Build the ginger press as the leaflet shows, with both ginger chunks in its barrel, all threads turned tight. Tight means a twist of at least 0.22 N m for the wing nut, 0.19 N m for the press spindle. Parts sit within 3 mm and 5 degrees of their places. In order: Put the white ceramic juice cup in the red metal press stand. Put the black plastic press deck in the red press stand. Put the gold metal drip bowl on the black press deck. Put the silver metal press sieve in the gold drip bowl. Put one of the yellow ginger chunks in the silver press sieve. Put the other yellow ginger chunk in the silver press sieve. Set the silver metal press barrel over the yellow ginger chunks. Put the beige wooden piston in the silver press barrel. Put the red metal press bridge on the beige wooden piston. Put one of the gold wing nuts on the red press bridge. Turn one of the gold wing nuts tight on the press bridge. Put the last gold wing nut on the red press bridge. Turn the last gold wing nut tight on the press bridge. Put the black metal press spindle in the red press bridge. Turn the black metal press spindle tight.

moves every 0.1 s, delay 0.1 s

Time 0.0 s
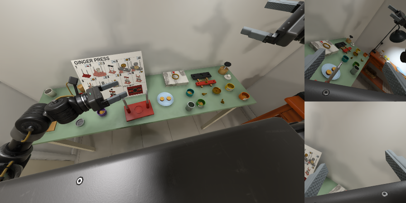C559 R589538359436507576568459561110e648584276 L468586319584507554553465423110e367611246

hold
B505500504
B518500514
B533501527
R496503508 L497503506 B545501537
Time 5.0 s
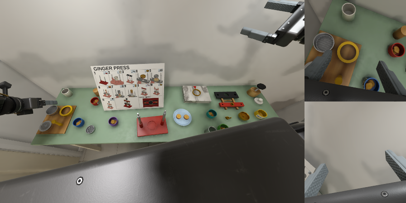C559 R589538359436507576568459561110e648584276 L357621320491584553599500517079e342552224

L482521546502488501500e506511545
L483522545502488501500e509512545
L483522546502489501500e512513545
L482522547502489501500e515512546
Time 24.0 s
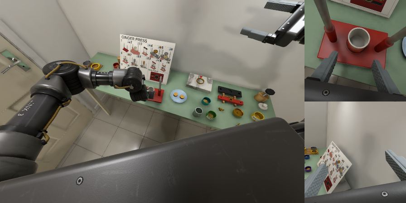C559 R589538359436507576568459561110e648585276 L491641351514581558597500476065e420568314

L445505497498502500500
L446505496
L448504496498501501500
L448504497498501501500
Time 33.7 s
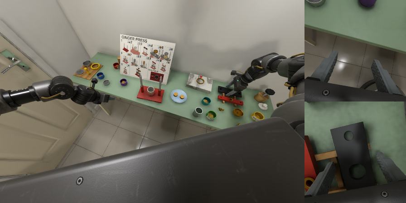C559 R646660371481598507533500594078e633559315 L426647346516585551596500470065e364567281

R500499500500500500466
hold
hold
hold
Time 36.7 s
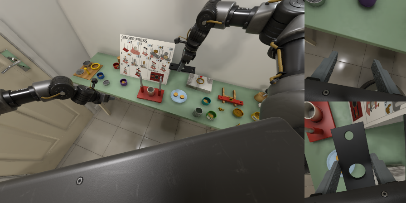C559 R542614384480598505527500596055e598532338 L426646346516585551596500471065e364567281

R446482507501499500500
R448483507
R447483507500499501500
R447482507500498501500
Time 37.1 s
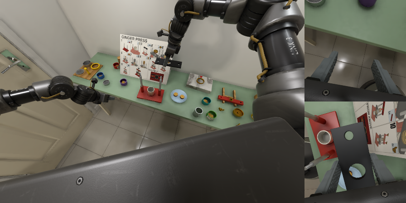C559 R519606387480598505526500597055e577528342 L426646346516585551596500471065e364567281

R451483506
R469489504
R490497501
R501500500
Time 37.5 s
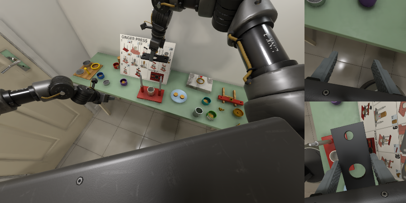C559 R500600390480598505524500597055e558525343 L426646346516585551596500471065e364567281

hold
hold
hold
R498499499
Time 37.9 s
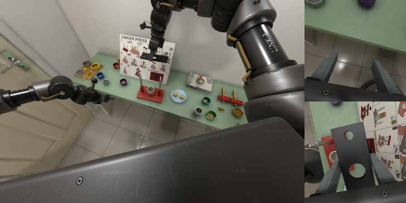C559 R499600390479598505524500597055e557525342 L426646346516585551596500471065e363567281

hold
hold
R500500500
hold
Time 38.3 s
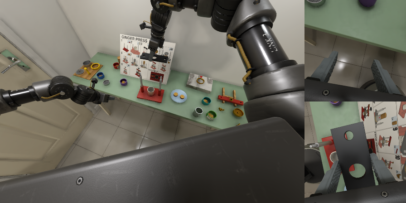C559 R499600390479598505524500597055e557525343 L426646346516585551596500470065e364567281

R499500500500500499500
R498501489
R494505471
R491508458
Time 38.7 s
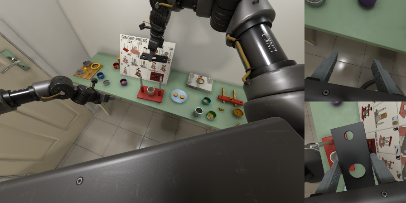C559 R499600388480598505524500597055e557525342 L426646346516585551596500471065e364567281

R490509454
R491510460
R492512472499499500500
R495513484
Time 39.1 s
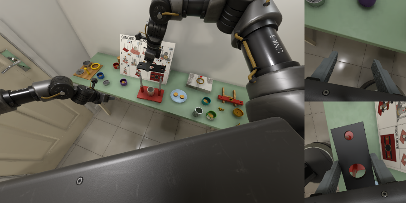C559 R494604370480598506524499597055e564528344 L426646346516585551596500470065e363567281

R498511491
R500514496
R500522498
R500526499
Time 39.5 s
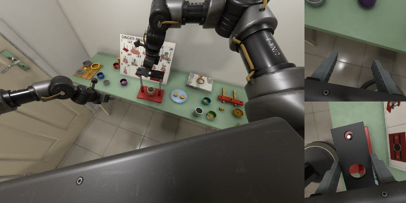C559 R493610366480598505524500597055e564531344 L426646346516585551596500470065e364567281

R500519501
R500511500e500505501
Re500499500
hold
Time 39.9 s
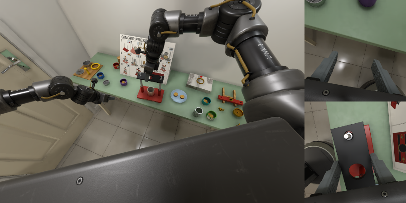C559 R493618365480598504524500597055e564536345 L426647346516585551596500470065e364567281

hold
hold
R500513500
R500527500
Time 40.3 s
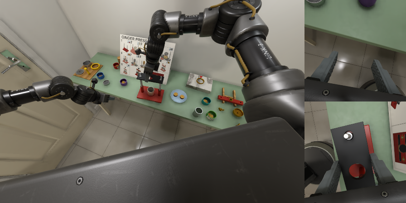C559 R493619365480598505524500597055e564536345 L426647346516585551596500470065e364567281

R500534500
R500532501
R500532500
R500531500
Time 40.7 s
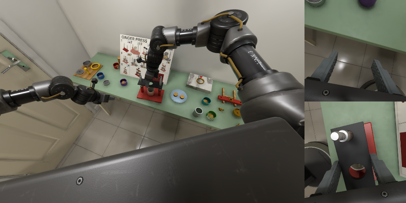C559 R493633365480598504524500597055e563545346 L426647346516585551596500470065e364567281

R500524500
R500514500
R500505500
R500501500
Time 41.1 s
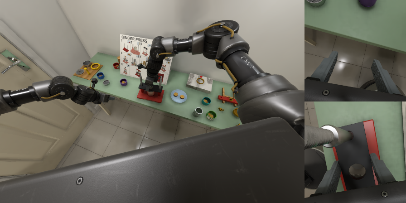C559 R493642365480598504524500597055e562552346 L426647346516585551596500470065e364567281

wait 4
R501500501
hold
hold
R501500501501500500514
hold
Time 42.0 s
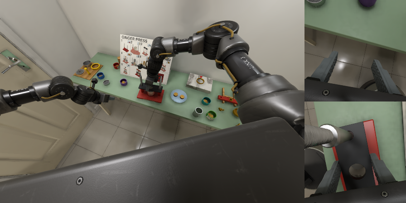C559 R493642366480598505524500597055e562552346 L426647346516585551596500470065e364567281

hold
hold
hold
hold
R500490499
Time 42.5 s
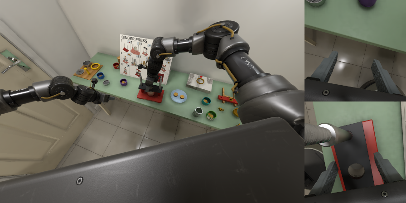C559 R494642366480598505524500597069e562552346 L426647346516585551596500470065e364567281

R500473499
R500460500
R500456499
R498459491
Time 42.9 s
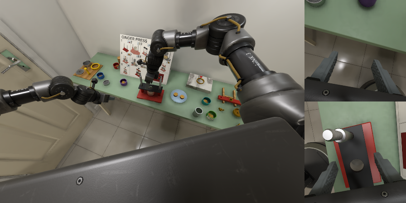C559 R494632366480598505524499597069e563546346 L426647346516585551596500470065e364567281

R494462478
R491466467e499476497
R490469460e496476496
R492477466
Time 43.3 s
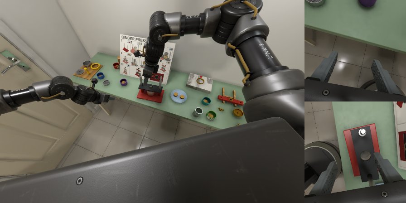C559 R491616357480598506524499597069e564535345 L426647346516585551596500470065e364567281

R497490483
hold
hold
R500501500
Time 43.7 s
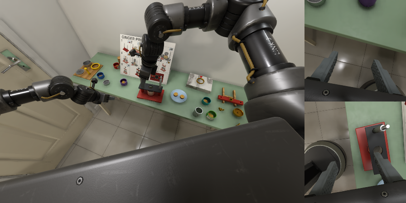C559 R490609349480598506524499597069e563530344 L426646347516585551596500470065e364567281

R510500493499500500513
R529500483
R544500477e543498497
R550500475e545488492
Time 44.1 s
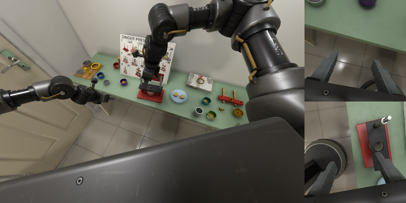C559 R498610344480598505524500597082e574530343 L426647346516585551596500470065e364567281

R551501477e546488489
R550504481e547497488
R544507491500503500500
R535510503500509501500
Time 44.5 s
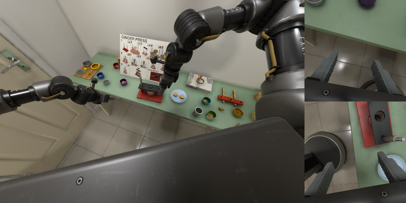C559 R518611336480598505524500597082e593528339 L426646346516585551596500470065e364567281

R525513512500514501500
R517513518500517501500
R513514523501519501500
R510515526501518501500
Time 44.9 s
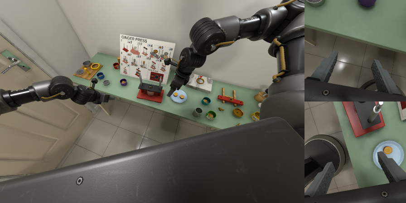C559 R528616340479597509542500591082e600532337 L426646346516585551596500471065e363567281

R510516528502518502500
R512515527502519502500
R515514523502519502500
R518513518501519501500
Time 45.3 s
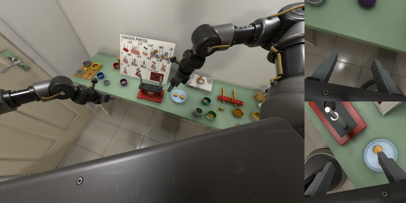C559 R532622352481597516565500576082e604538336 L426647346516585551596500470065e364567281

R522512512502518501500e513506494
R529512508502518500500e518505491
R537510502503519500500e523505487
R542509495503519500500
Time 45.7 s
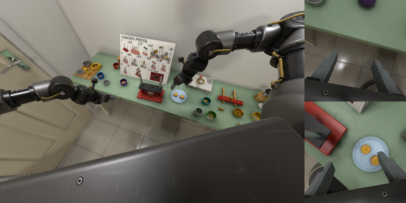C559 R542628358485596523583500555082e610542334 L426647346516585551596500470065e364567281

R545507489502518500500
R547506486502518500500
R548506485502518499500
R548506485502518499500
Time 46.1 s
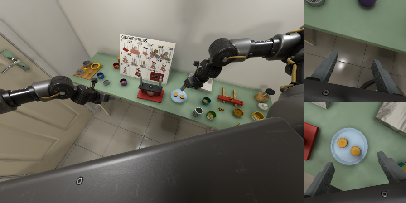C559 R561631354492595530595499530082e623544325 L426646346516585551596500470065e364567281

R548506485502519499500
R548506484502519500500
R547506484502518500500e528504467
R548506484502518499500e525503466
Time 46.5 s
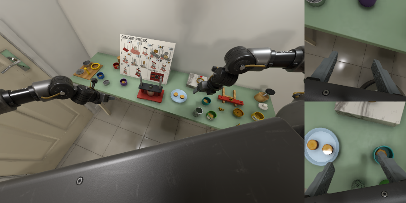C559 R582634348501594534600498503082e637547312 L426646346516585551596500470065e364567281

R548506484502518499500
R548506484502519499500
R548505485502519499500
R548506484502518500500
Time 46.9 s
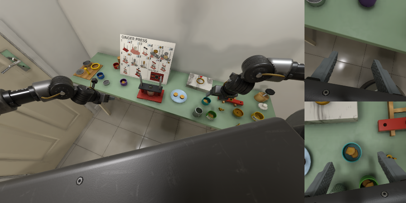C559 R603636341512593535597497475082e647550296 L426646346516585551596500470065e364567281

R548506484502518500500
R548505483502519499500
R547505483503519499500
R547506484503518499500
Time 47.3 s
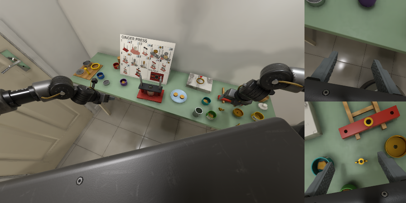C559 R624639334521592533586498449082e654553278 L426646346516585551596500470065e363567281

R548506484502518499500
R547505484502518500500
R537504486502514500500
R518502493501507499500
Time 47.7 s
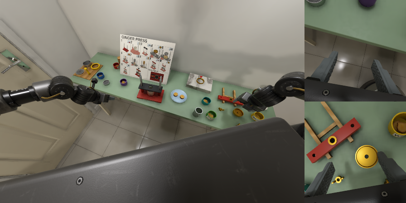C559 R644641327530591529569500428082e658554263 L426646346516585551596500470065e364567281

hold
R499500501
hold
hold
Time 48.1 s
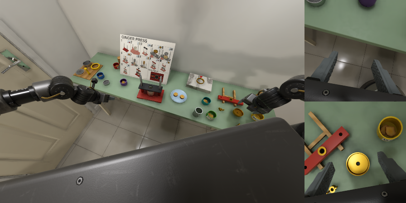C559 R649642325533590528565500424082e658553260 L426647346516585551596500471065e364567281

R499516499e498504505
R497531499
R498534501
R499530500
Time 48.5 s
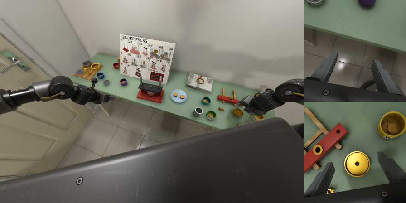C559 R648649326533590528565500424082e658554263 L426646347516585551596500470065e364567281

R499520499
R499510499e498498509
R500504500
hold
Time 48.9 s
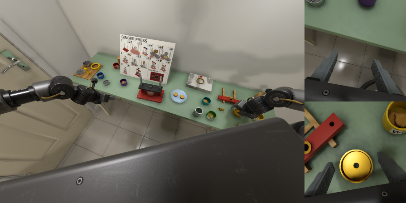C559 R648658325533590528565500424082e657554268 L426646346516585551596500470065e364567281

R499500500
hold
R500499500500500500466
hold
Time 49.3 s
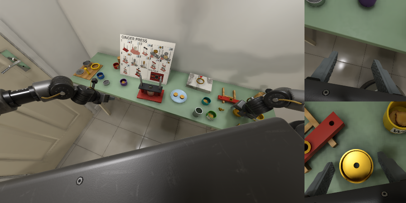C559 R648658325533590528565500424082e657554269 L426647346516585551596500471065e364567281

R500500500
hold
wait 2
R500498500
R499485500
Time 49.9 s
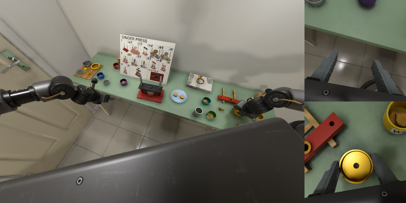C559 R648658325533590528565500424059e657554269 L426647346516585551596500470065e364567281

R496470501
R484468505500499500500
R469474510500497500500
R458484516500495500500
